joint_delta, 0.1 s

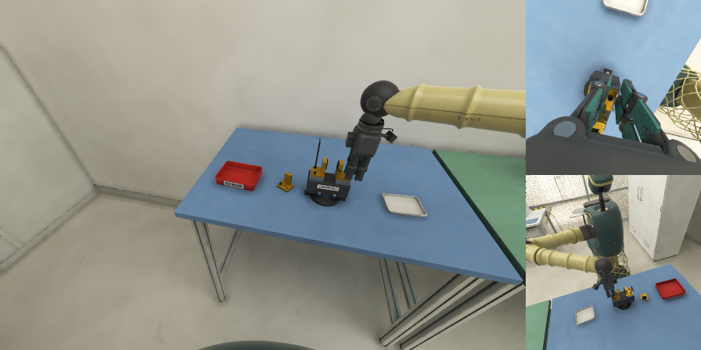R joints 122 50 64 110 109 83 -28, 691 -226 136, 0 0 -100, -99 13 0, 19. Torso joints 539. Base. Camera 135 9 549, 78 8 -63, 10 -99 0

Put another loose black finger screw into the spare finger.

R491502503503492497504500 T501 B500500500
